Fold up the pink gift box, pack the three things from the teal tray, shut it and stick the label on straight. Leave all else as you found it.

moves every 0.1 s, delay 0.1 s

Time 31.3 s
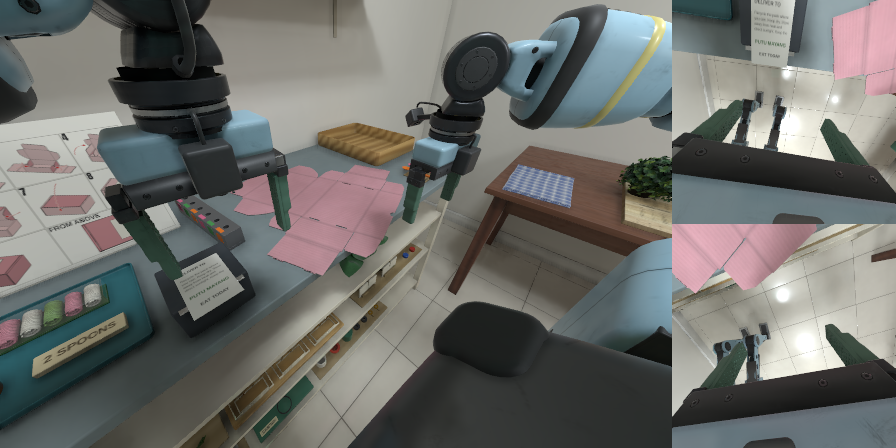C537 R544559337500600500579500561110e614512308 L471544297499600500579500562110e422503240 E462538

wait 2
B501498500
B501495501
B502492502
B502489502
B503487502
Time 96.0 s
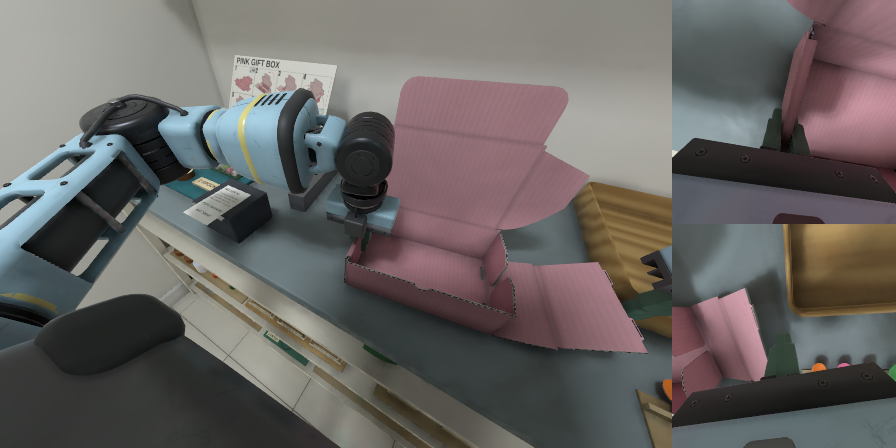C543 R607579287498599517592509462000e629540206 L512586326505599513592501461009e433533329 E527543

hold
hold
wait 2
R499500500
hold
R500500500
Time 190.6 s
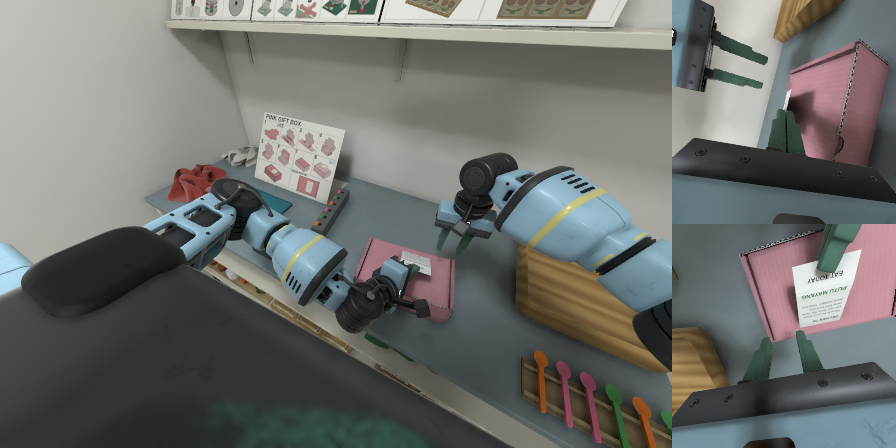C543 R572609343500600500408500539034e596557270 L550615333572532562486594468000e449571337 E527543

R466516512 L498511495
R477522508 L498513495
R490527503 L499513496e502506498
R497527501 L499511497
R501522500 L500506498
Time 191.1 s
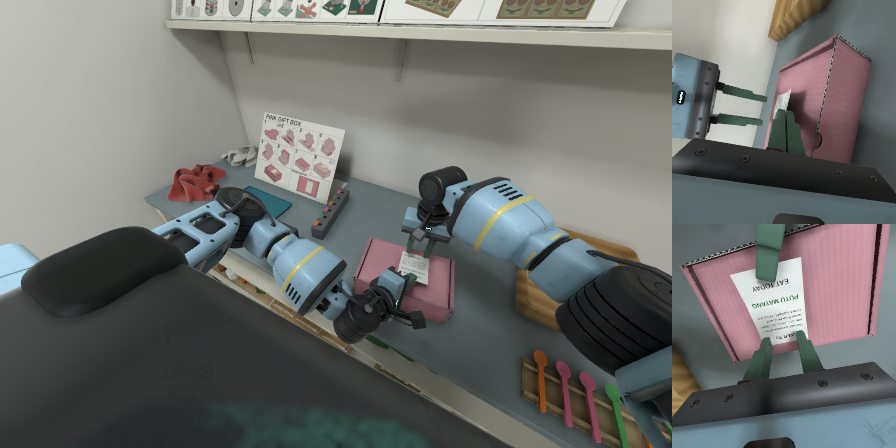C543 R556621349500600499408500539034e581562276 L549622331572532562486594468000e450575336 E527543

R500515500
R499511500e498502500
R500510500
R501507500
hold
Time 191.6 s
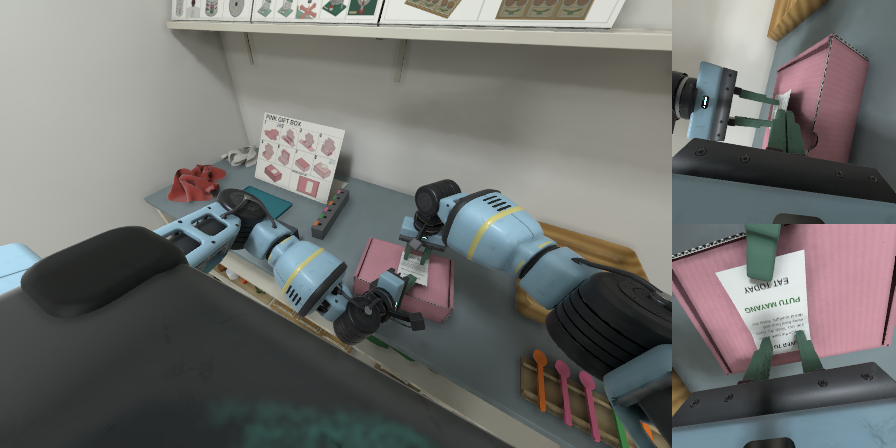C543 R556627349500600500408500539034e580565277 L549623331572532562486594469000e450576336 E527543

hold
hold
L500496500500500499514
L499493499
L495492490
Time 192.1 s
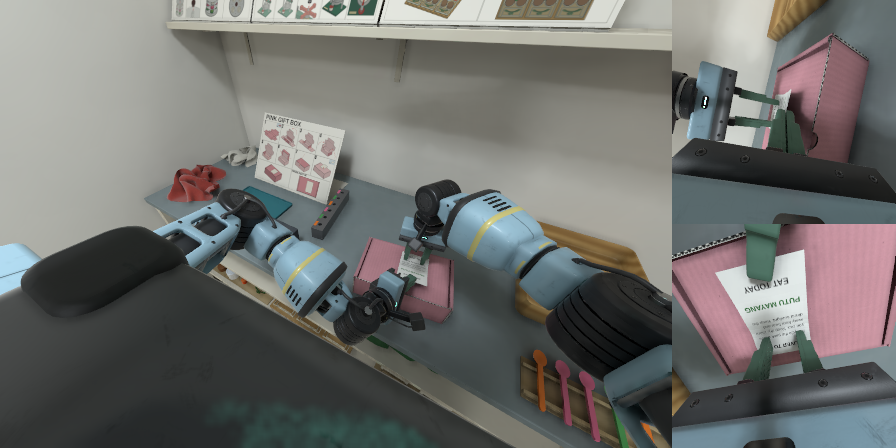C543 R556627349500600500408500539034e580565276 L549623331572531562486594469007e450576336 E527543

L488492480
L479489484e488497502
R500505499 L473486493e479490505
R500498497 L468484501500500500500e470486505
R498491492 L465485508497499501505e463484504
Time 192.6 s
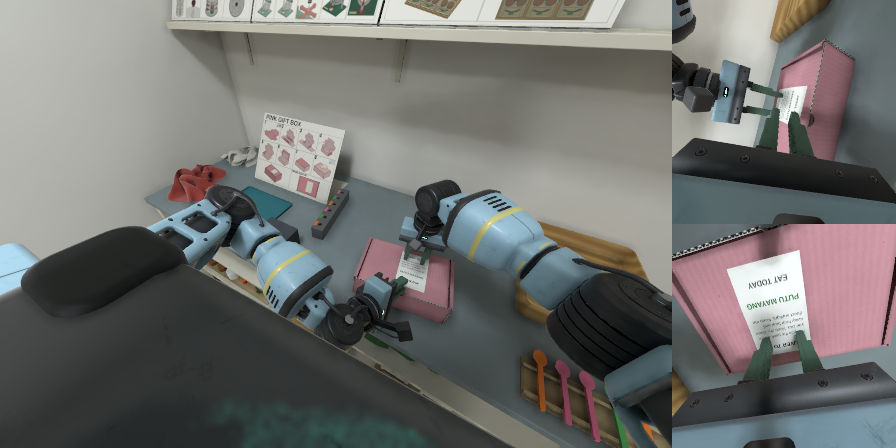C543 R556627349500600501408500539034e580565276 L539617324572532562486594468014e445575336 E527543

R493491482 L464487515488495503500e459476503
R489498474 L464491518478491506508e459470501
R492509480 L466494521474489507500e461467498
R498515493 L468497522473488508505
R500511500 L470496523472488508500
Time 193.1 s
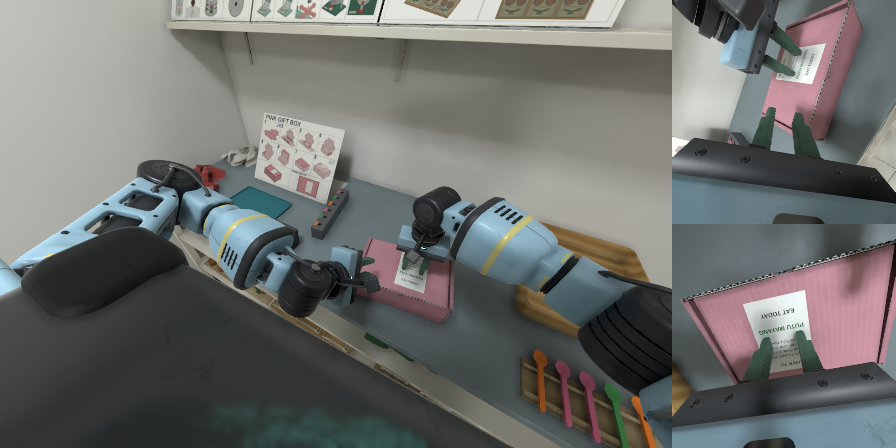C543 R552627340500600500408500539034e588566273 L519611334559557557485577438030e423561337 E527543

R500505500 L470496522472488508505
R499498497 L469497522472488508500
R497491493 L469496521472488508505
R493491483 L470493520472488507500
R489499474 L472493517474490506500e488485493
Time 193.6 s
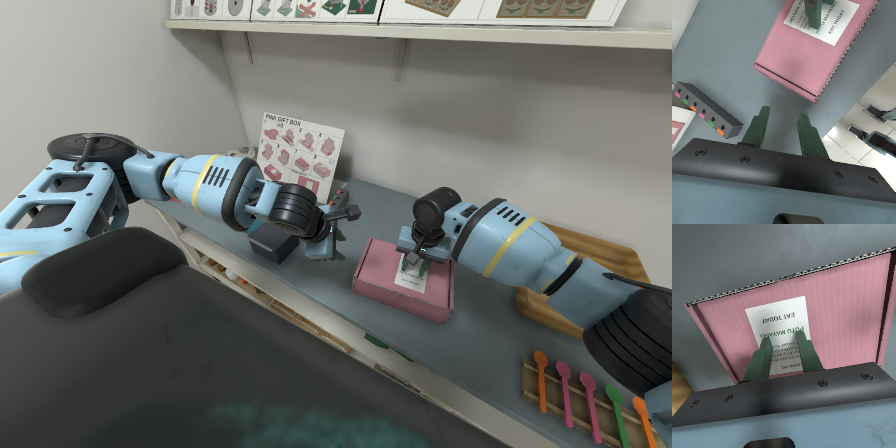C543 R551625337500600500408500539034e590566271 L503608345539587529496534406040e406546332 E527543

R492510480 L483496510484494504500
R497514493
R500510500
R501503500
R502489500
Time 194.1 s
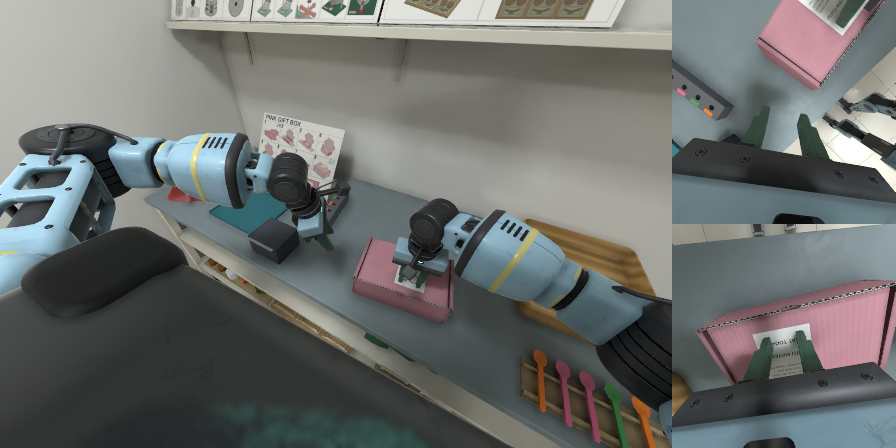C543 R549627331500600500408500539034e593569269 L497607350533593515502515401040e403542331 E527543

R505472499499501501500e508483500
R516467495501506503500
R528476488501511506503 L500500499
R538485483500515508500
R544486482500517509504
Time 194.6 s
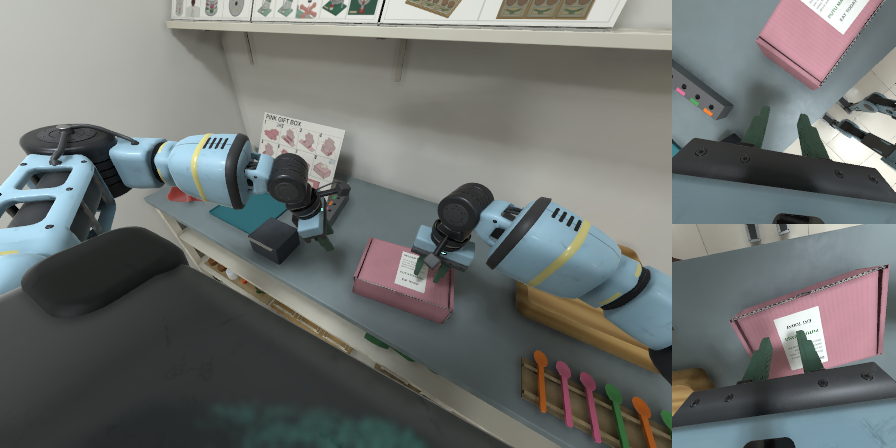C543 R557615327494600501413494549037e602564265 L497607349533593515502515401040e403542331 E527543

R545487482501517509500
R545487481501517509500
R545488481501518509500
R543489483501516509500e526497462
R526493490500510506500
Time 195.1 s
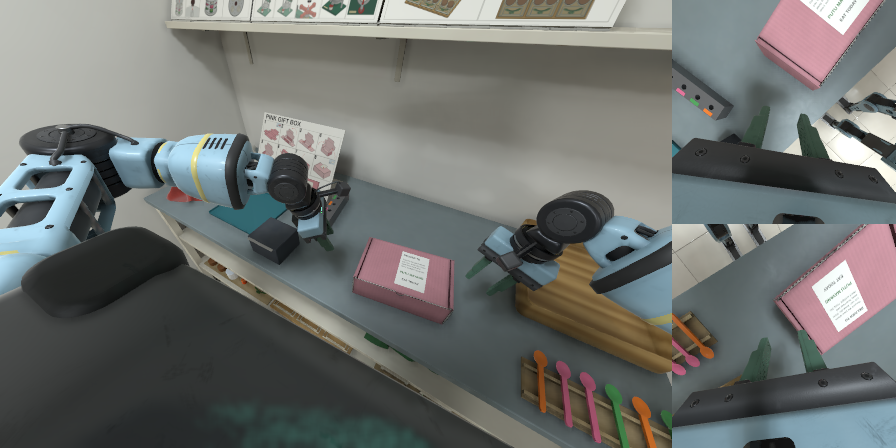C543 R579609318480598507433481572039e622564244 L497607349533593515502515401040e403542331 E527543

R509497497
L499502500499500500500
hold
hold
hold
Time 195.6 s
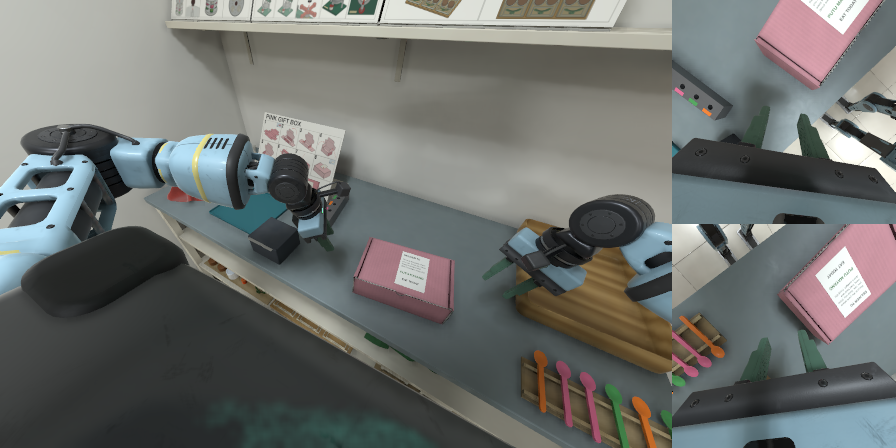C543 R586607315476597509441478578039e626564238 L497607349533593514502514401040e403543331 E527543

L500500500
hold
hold
hold
hold
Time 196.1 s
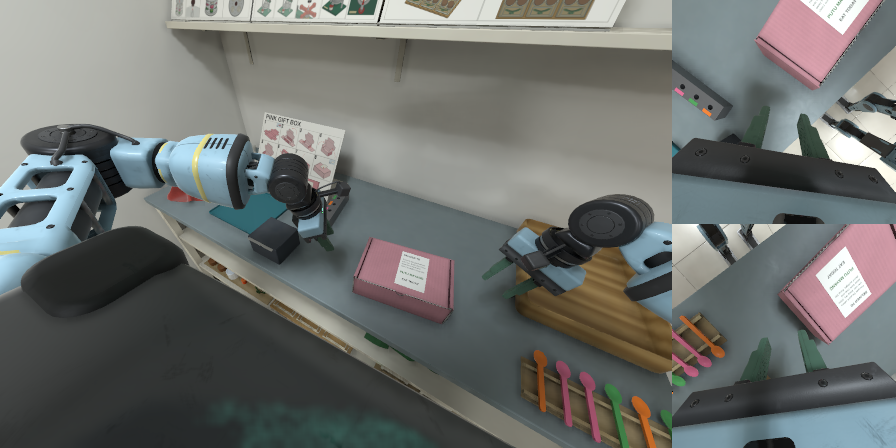C543 R586607315476597509441478578039e626564238 L497607350533593514502514401040e403543331 E527543

hold
hold
hold
hold
hold
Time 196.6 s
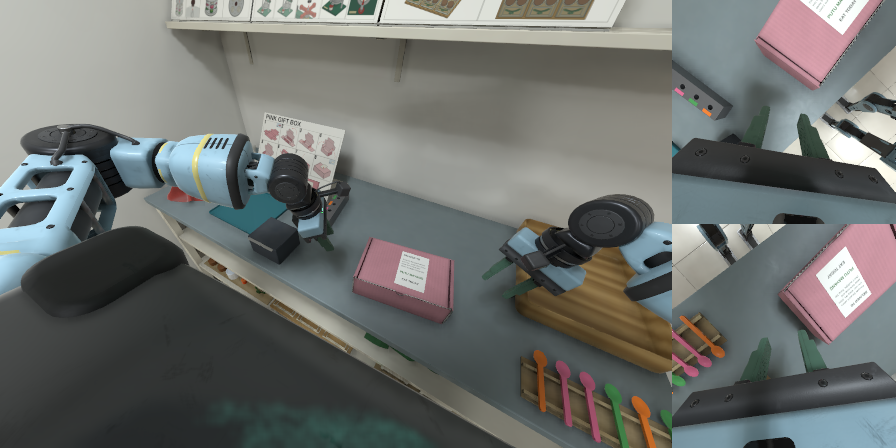C543 R586607315476597509441478578039e626564239 L497607350533593514502514401040e403543331 E527543

done
